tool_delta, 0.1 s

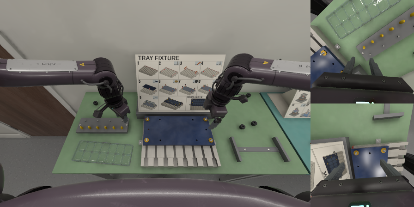R 256 535 311, 0 100 0, 0 0 -100, 110. L -166 554 314, 0 100 -1, -77 1 64, 44. Base. Head 0 54. Camera 672, 0 81 58, 100 0 0

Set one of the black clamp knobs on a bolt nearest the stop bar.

R500500500500500500500 L503559500499499499500 B500500500
